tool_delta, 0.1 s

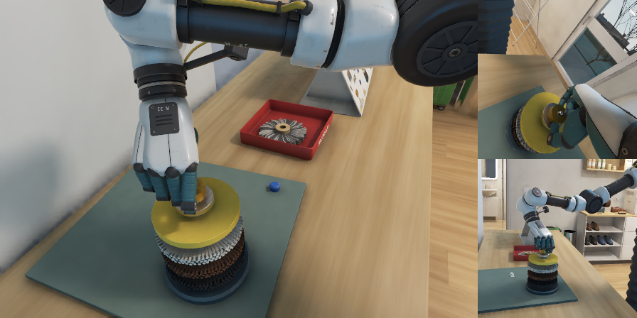R -85 298 297, 0 100 1, 12 0 -99, 20, tips 16 22 106, 17 69 108, 6 43 72, -10 40 64, -21 39 58. Base. Camera 1250, -4 62 78, 100 6 0

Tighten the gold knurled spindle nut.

R500498500500500526485t501509498i501491497m500500497r500500497l501500498 B500500500
